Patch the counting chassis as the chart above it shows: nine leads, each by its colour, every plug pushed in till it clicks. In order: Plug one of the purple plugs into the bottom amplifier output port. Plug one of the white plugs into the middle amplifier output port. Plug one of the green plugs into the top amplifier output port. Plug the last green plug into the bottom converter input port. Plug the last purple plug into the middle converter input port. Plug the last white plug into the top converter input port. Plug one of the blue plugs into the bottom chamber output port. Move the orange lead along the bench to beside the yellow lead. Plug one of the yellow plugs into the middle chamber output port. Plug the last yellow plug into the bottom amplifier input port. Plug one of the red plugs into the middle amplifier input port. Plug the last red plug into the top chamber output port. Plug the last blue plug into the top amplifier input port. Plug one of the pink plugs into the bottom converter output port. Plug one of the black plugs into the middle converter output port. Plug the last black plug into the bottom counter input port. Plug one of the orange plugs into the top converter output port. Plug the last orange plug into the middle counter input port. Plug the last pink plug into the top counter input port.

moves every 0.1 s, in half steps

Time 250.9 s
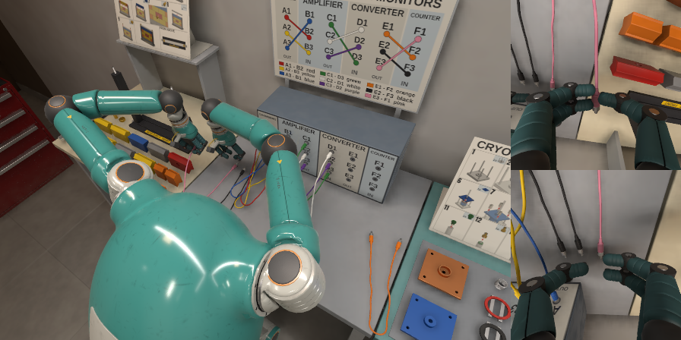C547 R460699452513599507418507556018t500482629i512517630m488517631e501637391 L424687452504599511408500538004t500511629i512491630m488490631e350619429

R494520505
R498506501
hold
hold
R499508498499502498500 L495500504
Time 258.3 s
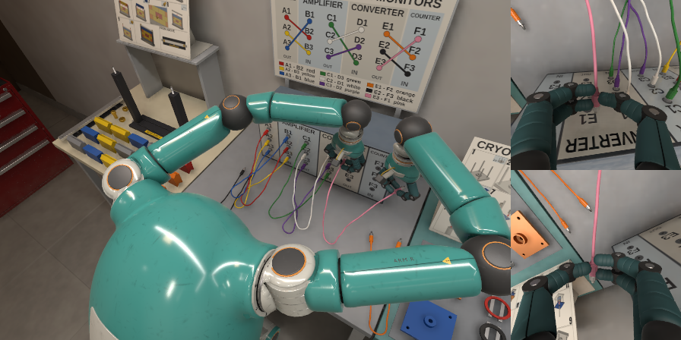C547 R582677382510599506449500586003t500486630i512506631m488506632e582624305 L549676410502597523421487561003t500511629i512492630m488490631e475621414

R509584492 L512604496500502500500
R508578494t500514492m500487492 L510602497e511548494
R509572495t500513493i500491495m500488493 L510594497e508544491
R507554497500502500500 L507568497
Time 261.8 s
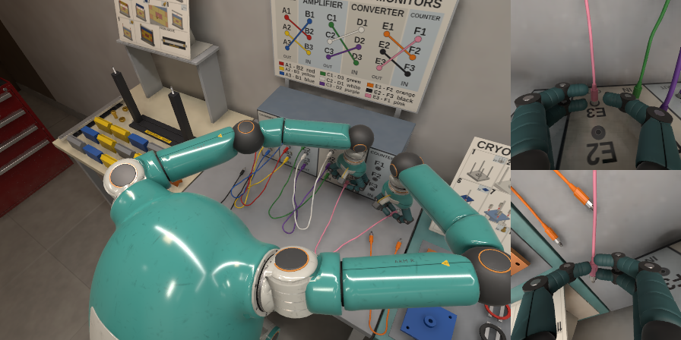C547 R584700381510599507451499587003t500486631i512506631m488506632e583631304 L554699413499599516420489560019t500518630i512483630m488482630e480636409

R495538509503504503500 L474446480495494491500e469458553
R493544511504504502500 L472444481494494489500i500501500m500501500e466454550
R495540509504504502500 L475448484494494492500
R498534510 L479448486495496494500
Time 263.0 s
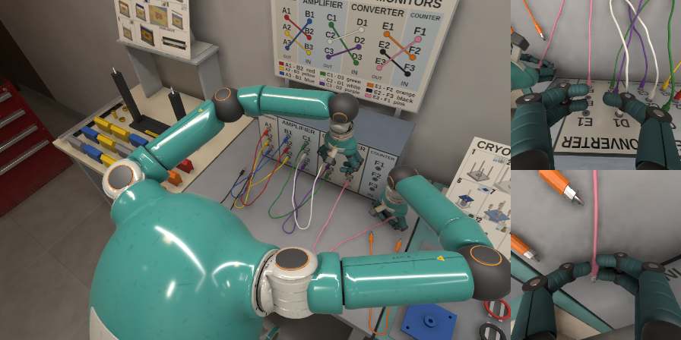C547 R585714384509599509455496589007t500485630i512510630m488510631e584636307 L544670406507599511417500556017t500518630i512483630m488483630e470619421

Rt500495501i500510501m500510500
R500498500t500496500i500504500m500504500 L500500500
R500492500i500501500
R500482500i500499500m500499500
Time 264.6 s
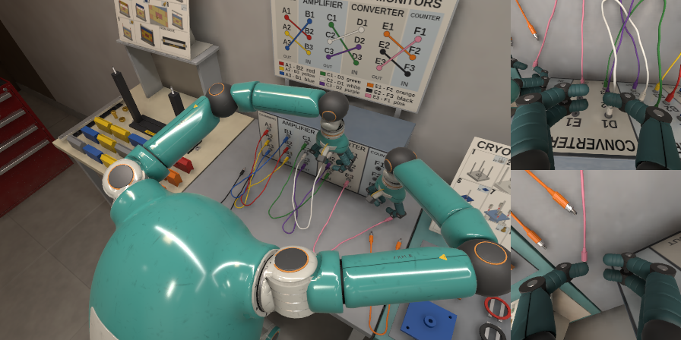C547 R580699387508599510451495587018t500482630i512517631m488517630e584631307 L539670408508599511416501555017t500518630i512483630m488483630e465618427

R429436533501484502500e498484535 L434502535497496497500e438494557
R425434537500484500500 L429506536496496498500
R423430538500484500500 L429502536
R424432536500484503500 L431500535499496498500
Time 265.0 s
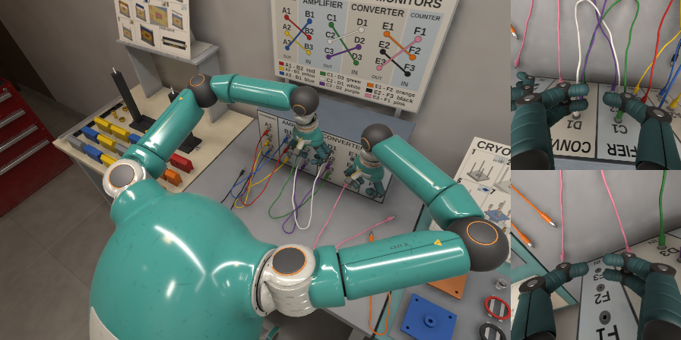C547 R562683395506599512440494579018t500482630i512517631m488517630e583628316 L523671417510599509415504552017t500518630i512483630m488483630e451618439

R424434536501484504500 L428502535499496498500
R422438537501482502500 L426504536497496500500
R416452539501482502500e483480565 L423504538496496498500e418500535
R411466543501482502500e476482573 L420502541497496497500
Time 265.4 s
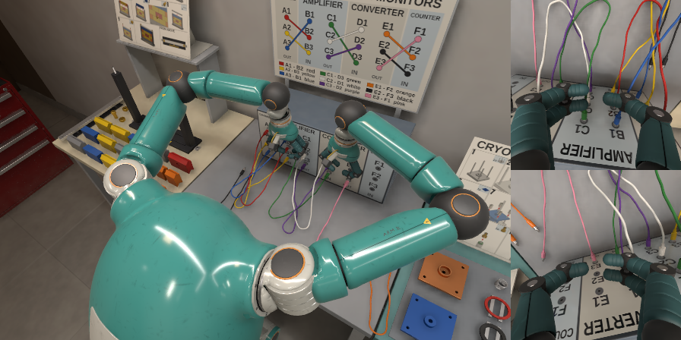C547 R544671404503599514430492571018t500482630i512517631m488517630e580624330 L506671425512599508413507549017t500518630i512483630m488483630e434619448

R407482544501480502500e475492574 L414502543497494497500
R404492546503478503500e469498579 L411504546
R402496548503478503500e464498577 L409502547497496497500
R404502546503480503500e457500578 L410506544496494498500
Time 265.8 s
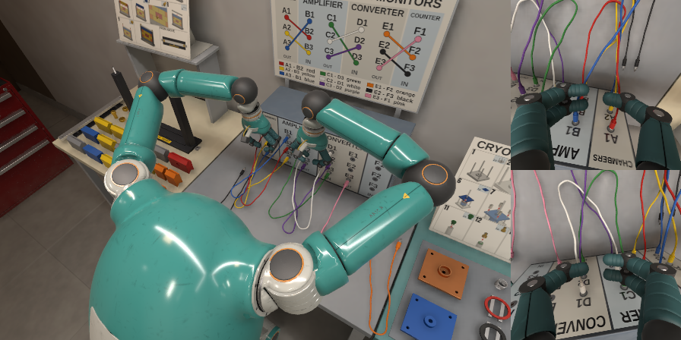C547 R523669414499599515419490558018t500482630i512517631m488517630e573623347 L486672434515599507412510546017t500518630i512483630m488483630e411620453

R402500548503480503500 L410504544496494498500
R405500545501480502500 L413506544499496498500
R416500539501482502500 L422520540499496498500
R434500530503484503500 L440538530499496498500
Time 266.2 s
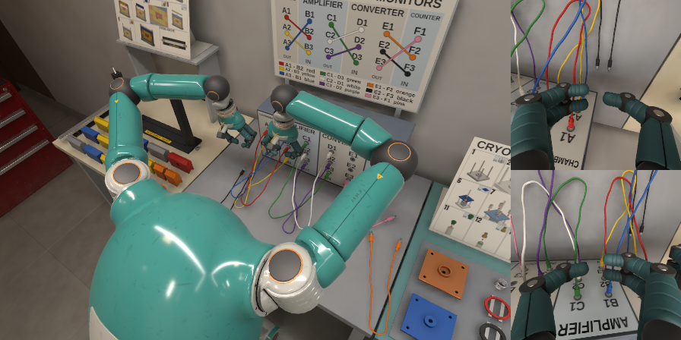C547 R503669423495599515412489546018t500482630i512517631m488517630e561623363 L468675443516599506410512543017t500518630i512483630m488483630e388622452

R459500520 L464564519
R482500509503496500500 L483586511e477528500
R495500504 L495598504e497530505
R498500501 L500594500
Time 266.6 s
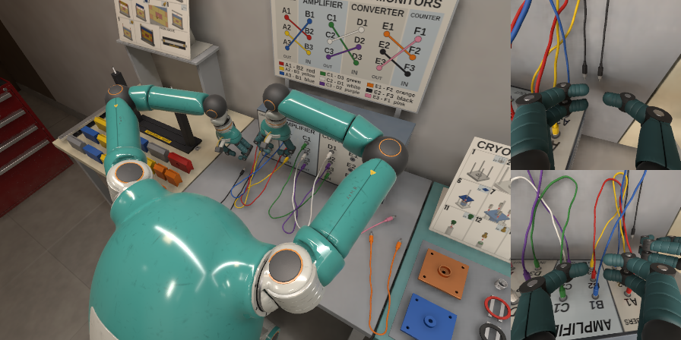C547 R499669425495598517411488543018t500482630i512517631m488517630e558623367 L465694445516599506410512542017t500518630i512483630m488483630e382628452

L500572500
L500546500
L500522500499498498500
L500506500
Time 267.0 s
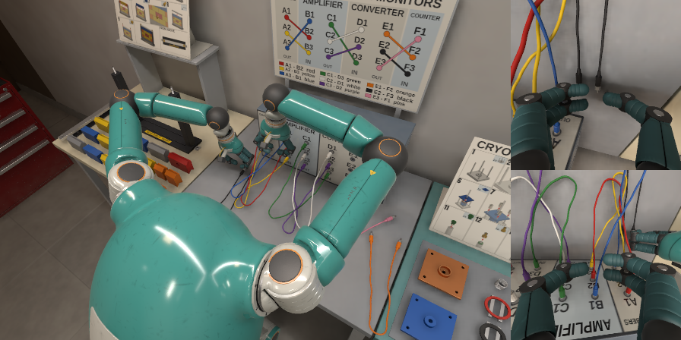C547 R499669426495598517411488543018t500482630i512517631m488517630e558623367 L465703445516599505410513542017t500518630i512483630m488483630e383633453

L500500500500500500500
hold
L500502500
L502508499498500501500
L502520499497502503500
L502532499494504505500
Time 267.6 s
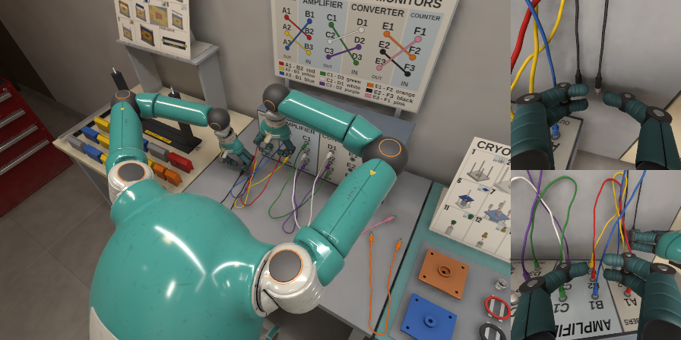C547 R499669425495598517411488543018t500482630i512517631m488517630e558623367 L465705445515599504410512542017t500518630i512483630m488483630e384634453

L502540499493504503500
L502540499494502502500
L499534498
L496522501
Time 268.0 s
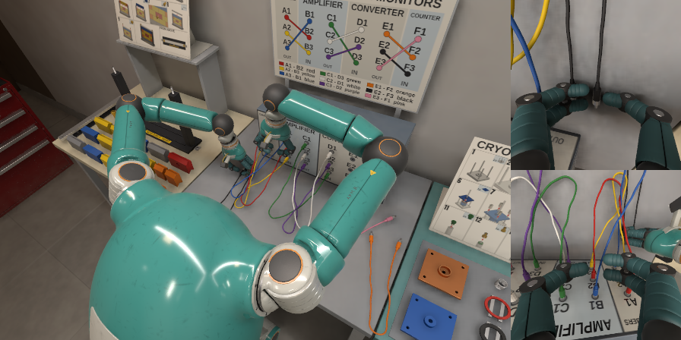C547 R499669426495598517411488543018t500482630i512517631m488517630e558623367 L465713444513599500411512543017t500518630i512483630m488483630e386638454

L490514503
L485506507501500502500
L483502508
L488502507505496503500
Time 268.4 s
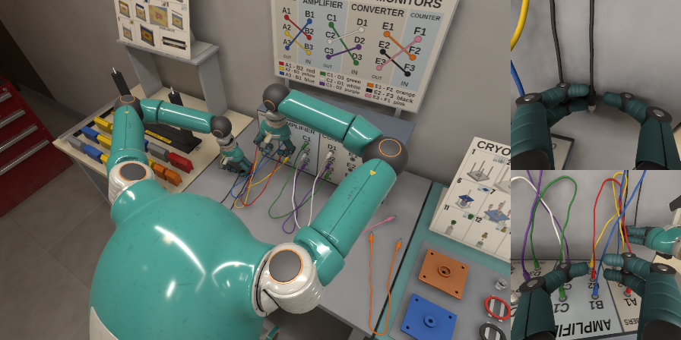C547 R499669425494598517411488543018t500482630i512517631m488517630e558623367 L463715445512599500411511544017t500518630i512483630m488483630e383638453

L493504503511494504500
L500506500511494504500
L502506499509494505500t500497500i500504500m500504500
R500500500 Lt500496500m500505500
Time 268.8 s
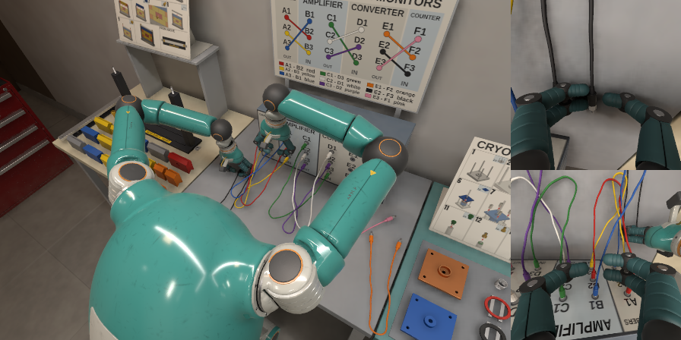C547 R499669425495598517411488543018t500482630i512517631m488517630e558623367 L461715446509599508408505540016t500517629i512484630m488483630e385639454

L502506499503498500500i500504500
Lt500497501i500504501m500505500
Lt500498501i500504501m500505500
Lt500500501m500502500
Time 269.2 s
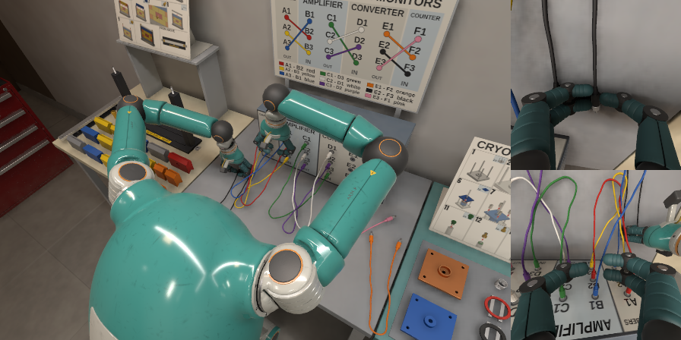C547 R499669425495598517411488543018t500482630i512517631m488517630e558623367 L462716446509599510408504539007t500513629i512489630m488488631e386639454

Lt500500499i500501500m500501499
L500500500t500494496i500504498m500505497
L499492498t500489493i500507496m500509495
R497500503 L497474500t500488492i500508495m500510494
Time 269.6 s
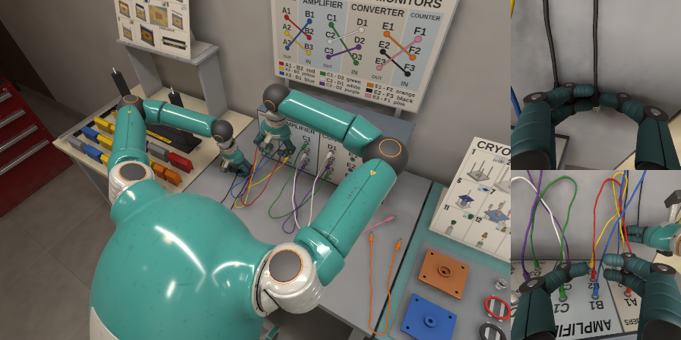C547 R499669425494598517411488543018t500482630i512517631m488517630e558623367 L462715446509599510408504539005t500512628i512490629m488490630e386639454

R489500506499500498500 L490456500501500502500t500488493i500510495m500511494e486468496
R473502517e470488524 L473444501t500490494i500509496m500510495
R453504530497500497500e453486538 L454438501t500492496i500507498m500508497
R431504542498500494500e429492552 L434434501500498503500i500507497m500508496
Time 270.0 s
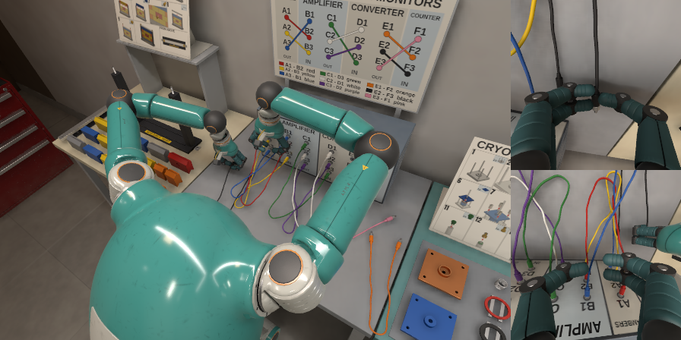C547 R495669428495599516411489544018t500482630i512517631m488517630e552622372 L458705446508599511408503539004t500512628i512491630m488490630e379631451

R418506551497498493500 L422434501501498504500t500490495m500509496
R414506556499498493500 L417440502i500508496
R419514552498500494500 L420454500501498504500t500489493i500509495m500510494
R433532541499500496500 L436468500t500489494m500510495
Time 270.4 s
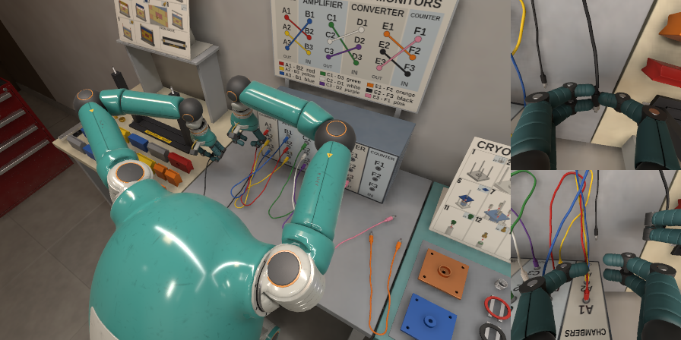C547 R476671441501599513410495543018t500482630i512517631m488517630e531622384 L439691446505599511407501538004t500511629i512491630m488490631e362623441

R453554530500500497500 L454482501t500491494i500508496m500509495
R475574517e473530514 L477494500
R492582506502500499500e493538508 L493500501
R498568501e499534506
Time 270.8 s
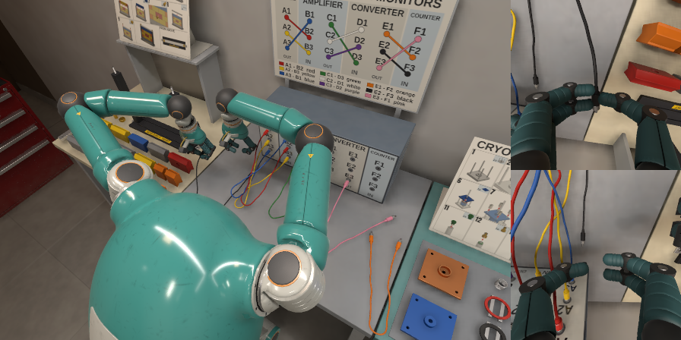C547 R469686445503599512410497543018t500482630i512517631m488517630e523629388 L432688446505599512407500538004t500511629i512491630m488490631e356620436

R500548500 L500500500
R499522498
hold
hold
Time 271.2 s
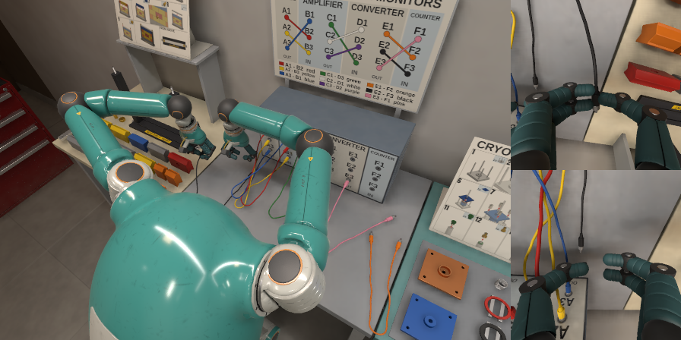C547 R469692445503599513410497543018t500482630i512517631m488517630e523632388 L432688446504599511407500537004t500511629i512491630m488490631e356620436

hold
R500510500500502500500
R500524500500506500500
R499542498500512500500
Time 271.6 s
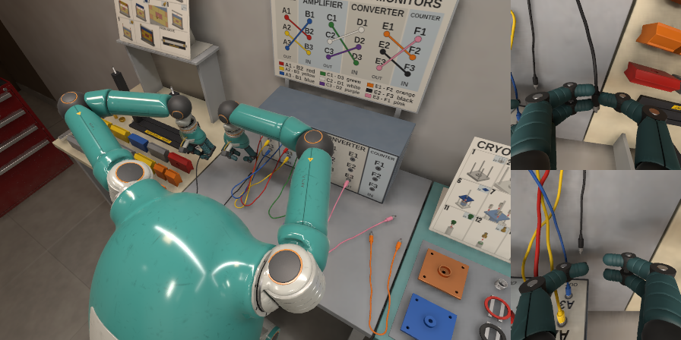C547 R469694445503599513410497544018t500482630i512517631m488517630e523633388 L432688446504599511407500537004t500511629i512491630m488490631e356620436

R499554498500516500500
R503556495500516500500
R510550490500514500500
R519540485500510500500
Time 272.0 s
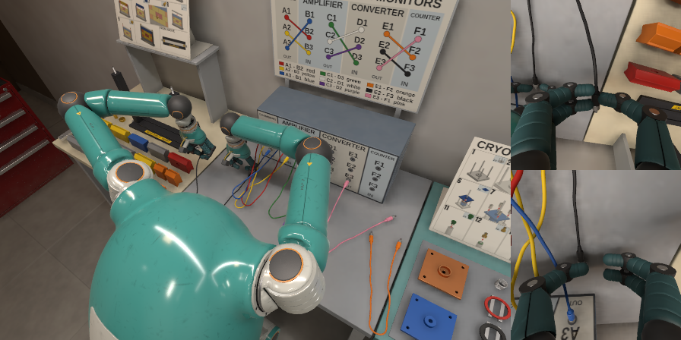C547 R470705444504599512416497554018t500482630i512517631m488517630e523640388 L432688446504599511407500537004t500511629i512491630m488490631e356620436

R525528483
R522522485501502502500
R514522489
R508520494
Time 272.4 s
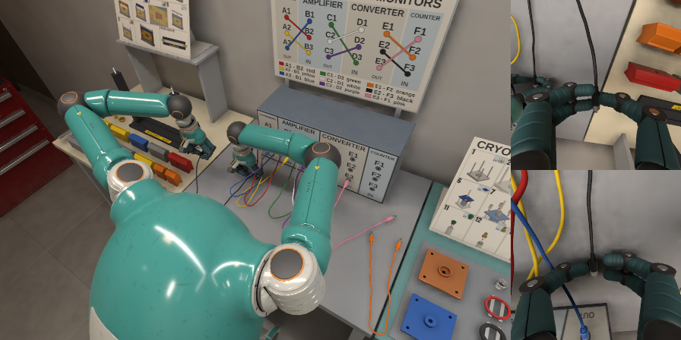C547 R474712441504599513418496557018t500482630i512517631m488517630e529643387 L432688446505599511407500537004t500511629i512491630m488490631e356620436

R503516497t500504500i500496500m500496500
R500510500i500495500m500495500
R500506500t500504500i500495500m500495500
Rt500504500i500495500m500495500
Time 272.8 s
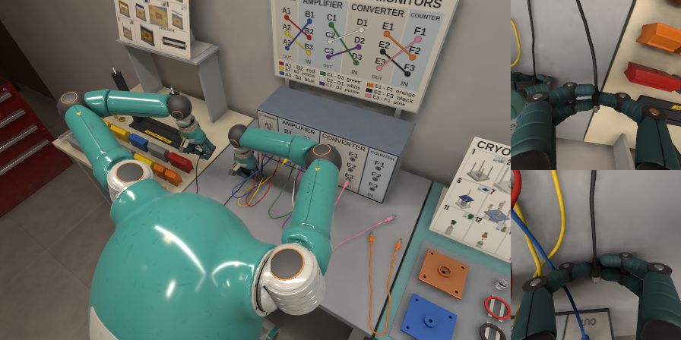C547 R475714441504599513418496557010t500486629i512513630m488513631e529644386 L432688446504599511407500537004t500511629i512491630m488490631e356620436

R500502500i500495500m500495500
Rt500501500i500495500m500499500e497494503
Rt500501499i500499500m500498499
Rt500507495i500495497m500493496
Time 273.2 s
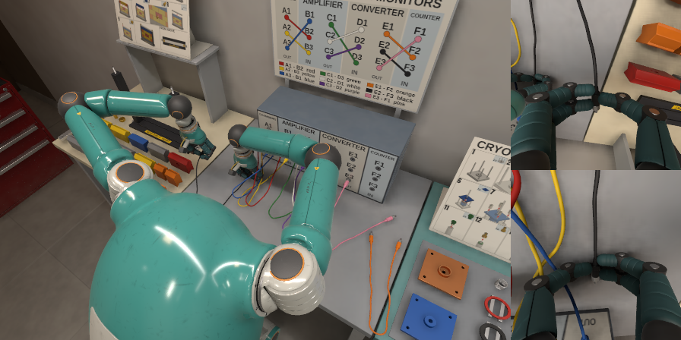C547 R475714441504599513418496557007t500487630i512510631m488511631e529643387 L432688446504599511407500537004t500511629i512491630m488490631e356621436

R501496502t500512492i500491495m500489494
R498484501t500514491i500489494m500488493
R494470505500500500500t500513492m500489494
R484466513
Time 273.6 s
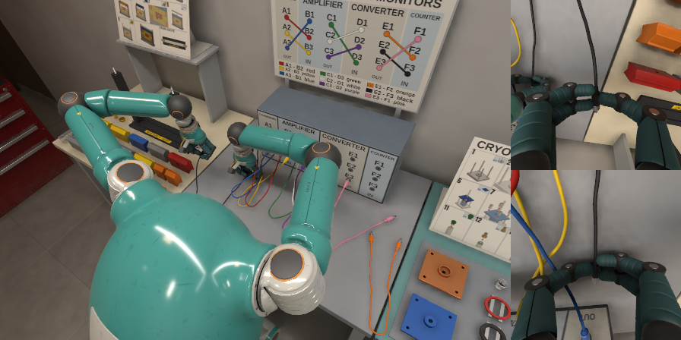C547 R474711441504599513418496557004t500488629i512509630m488510630e528642387 L432688446504599511407500537004t500511629i512491630m488490631e356620436

R475466517
R474476516m500488494
R480486513
R489494506
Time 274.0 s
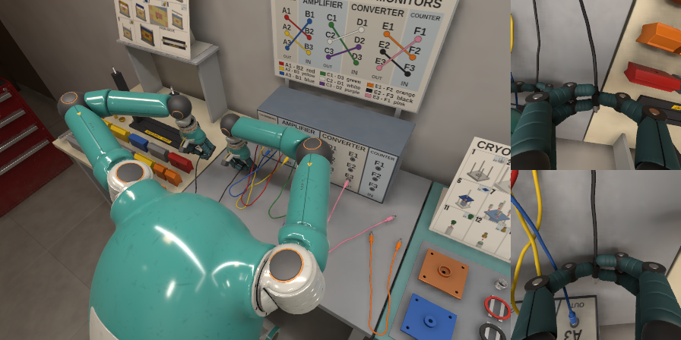C547 R469706444504599512418496557004t500489629i512509630m488510631e523640388 L432688446504599511407500537004t500511629i512491630m488490631e356620436

R497498503
hold
hold
R500484500
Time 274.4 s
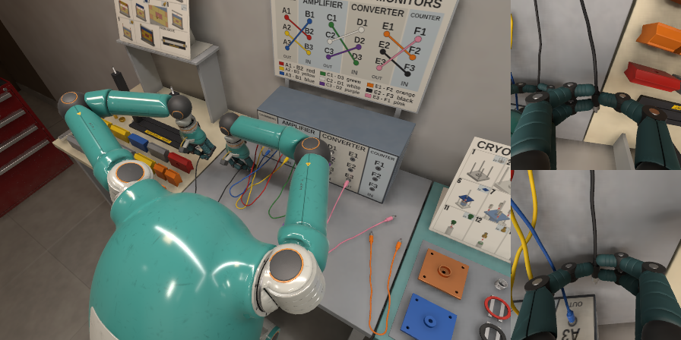C547 R469705445504599512418496557004t500488629i512509630m488510631e522640389 L432688446504599511407500537004t500511629i512491630m488490631e356620436

R500464500
R500436500
R501412502e496444498
R501400502
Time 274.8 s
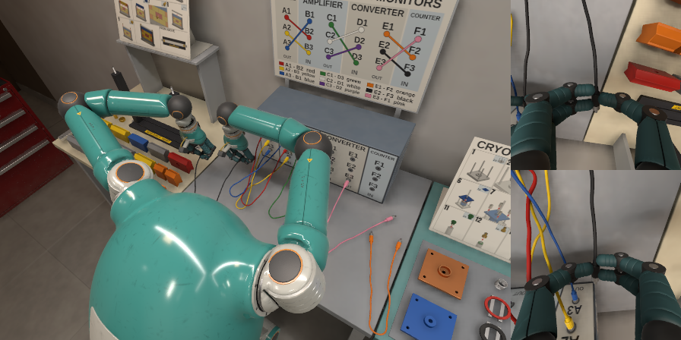C547 R469692445504599513418496557004t500488629i512509630m488510631e522632388 L432688446504599511407500537004t500511629i512491630m488490631e356620436

R501394502 L500496500
R506402498 L504480499
R512410496 L510460497501502502500
R519424492499500498500 L519434495
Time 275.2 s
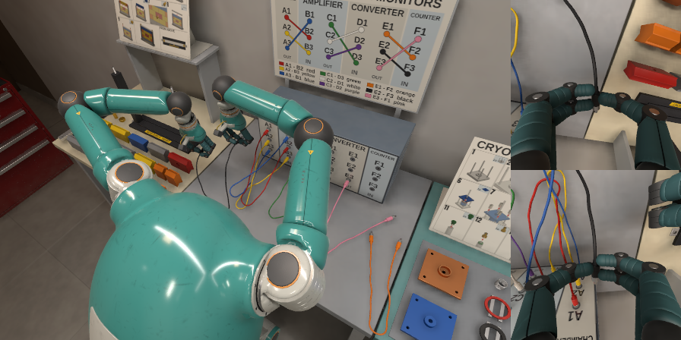C547 R470671444504599513418496557004t500488629i512508630m488510631e522621386 L433684446504599512407499538004t500511629i512491630m488490631e357620436

R524432488 L525412493
R527438489e516464485 L528402490501502502500t500490494m500510495
R528442487e516464485 L530400489t500489493i500509495m500511494
R539448484e528470480 L537408488500504503500t500487492i500510494m500512494
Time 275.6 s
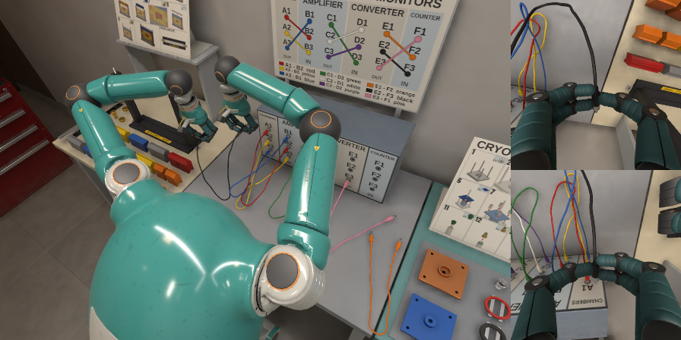C547 R476656441504599512418497557004t500488629i512508630m488510631e525613383 L439663444504599513408499539004t500511629i512491630m488490631e364616440

R549456478 L547424485t500487491i500511493m500513493e565478530
R566472470500498500500 L566452480500504503500i500511494e582476532
R580484462499498498500 L584474476503506503500t500488492i500510494m500512493
R591496457 L594490471503508503500t500490494i500508496m500509495
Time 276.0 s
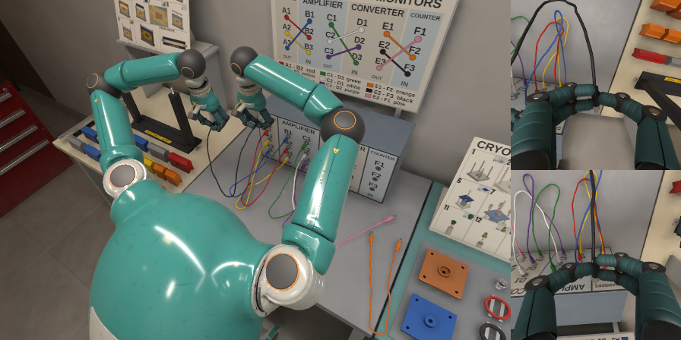C547 R489650435505599512417497556004t500488629i512508630m488509631e538610377 L453652440502599513409497542004t500511629i512491630m488490631e381612447

R596498456 L599498470501508502500
R599500454497498500500 L599502470501506502500
R599500454e575504440 L599500470501506502500e611490504
R597500455499498498500e570502434 L599500470503508503500e607486493
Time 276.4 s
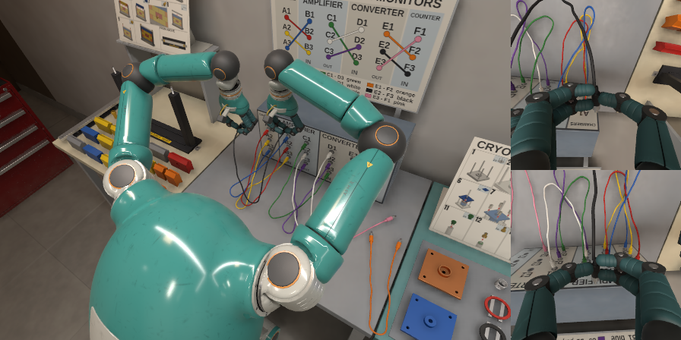C547 R508650426505599512417498555004t500488629i512508630m488509631e556612365 L472651434501599513412495546004t500512629i512491631m488490631e406610450

R599500454 L600502468503508503500
R597500455 L599502470501508502500m500510495e596482476
R597498455499498498500 L599500470501508502500t500488493i500510495m500511494e595474465
R598498452 L599500470501508502500t500487492i500511494m500512493e594482461
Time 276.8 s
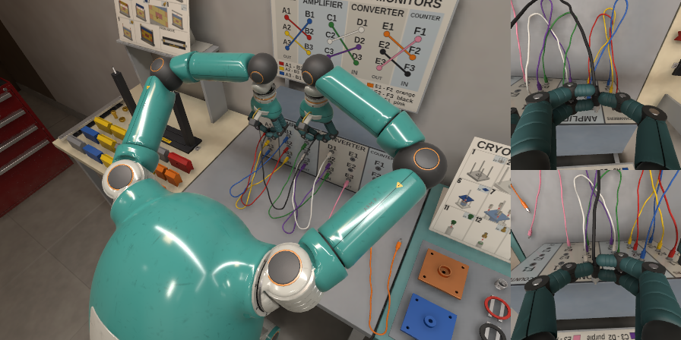C547 R532649415506599511416498554004t500488629i512508630m488509631e569614350 L497651427499599515415491552004t500512629i512491631m488490631e429606445

R599500454 L599502470501508502500t500486491i500511493m500513493e594496458
R599500454 L601500470501508502500e594500451
R597502455499498498500 L599500470501508502500
R586514460 L586504472503506500500
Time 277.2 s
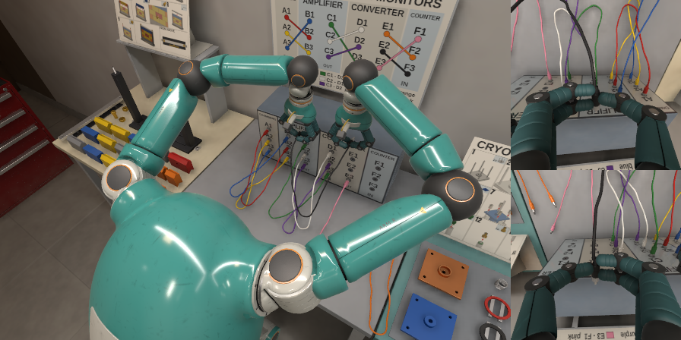C547 R551649406506599511416499554004t500488629i512508630m488509631e577617333 L516651421498599515418489556004t500511629i512491631m488490631e450605434

R573530467 L572512478503504500500
R551556477 L553522486500504500500
R530582486 L532530492500504500500
R517600492e512530473 L517536496t500487492i500510494m500512493
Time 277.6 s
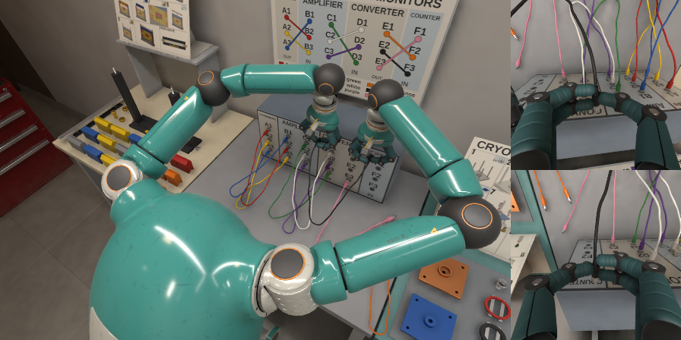C547 R566662399506599510415500553004t500488629i512508630m488509631e581623323 L531656417497599516420488559004t500511629i512491631m488490631e461609426

R511604494 L512538496t500490494i500508496m500510495
R509606492 L510538497502500499500
R509606492 L510538497
R509604495 L510538497i500508495e507516499
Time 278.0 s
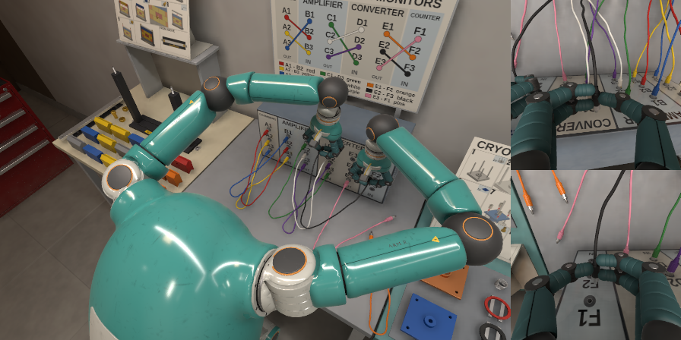C547 R568685397507599510415500553004t500488629i512508630m488509631e583630320 L533664416497599517420488559004t500512630i512491631m488490631e464613426

R507594497 L509534498500502500500e507508497
R505568496 L506524498e504510499
R503546497 L504516499e504508499
R502522499 L502508499e503506500
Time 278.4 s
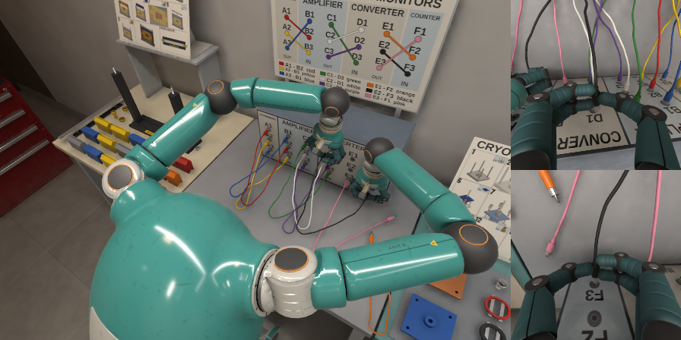C547 R570700397507599510415500553004t500488629i512508630m488509631e584636319 L535670416497599517421487560004t500512630i512491631m488490631e465616426

R502508499 Le498502501
hold
hold
hold
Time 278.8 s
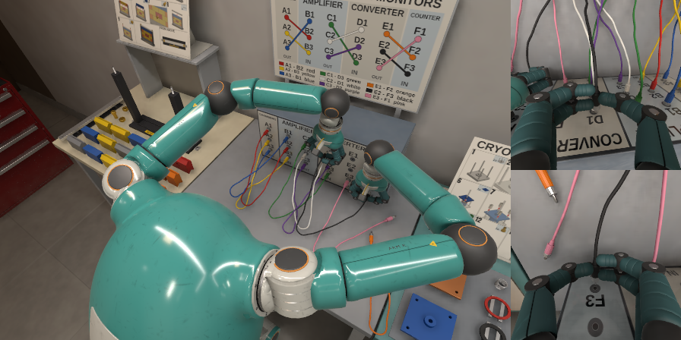C547 R570702397507599510415500553004t500488629i512508630m488509631e584637319 L535670416497599517421488560004t500512630i512491631m488490631e465616426

hold
R501500502
R503500503
R505500506499498498500
R506500508
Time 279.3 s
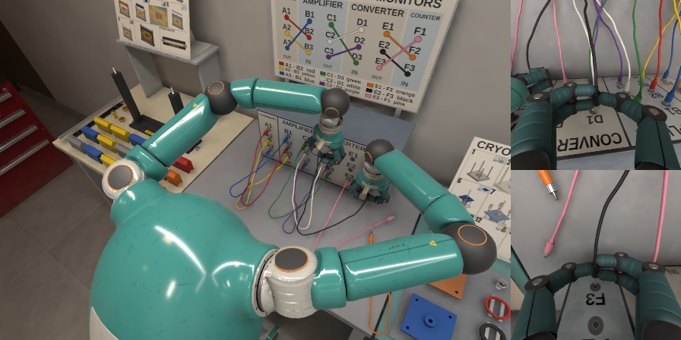C547 R570701397507599510415501553004t500488629i512508630m488509631e584637320 L535670416497599517421488560004t500512630i512491631m488490631e465616426

R508502509
R509502511
R509500511
R509500511
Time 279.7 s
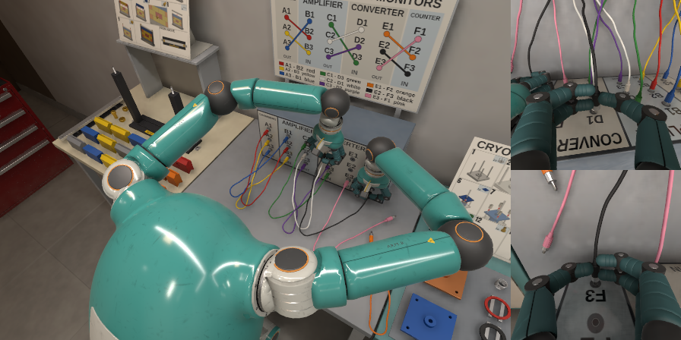C547 R572702399507599510415501552004t500488629i512508630m488510631e583638321 L535670416497599517421488560004t500512630i512491631m488490631e465616426

R510498512502500499500
R511498517
R511498517
R513498516
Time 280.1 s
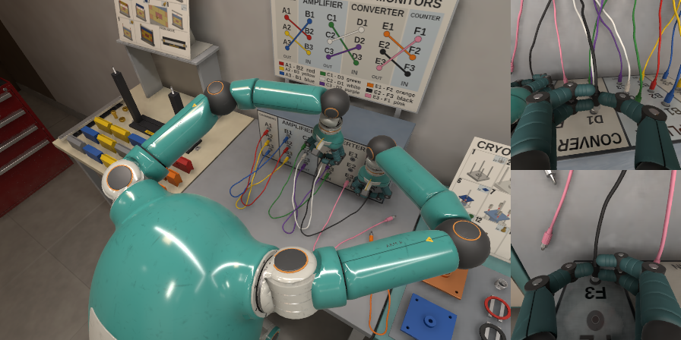C547 R573702401507599510415501552004t500488629i512508630m488510631e583638323 L534670415497599517421487560004t500512630i512491631m488490631e465616426

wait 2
R506498508
Rt500509494i500494496m500492495
R504498505t500501498i500501499m500500498
R503498503t500495501i500507501m500506500
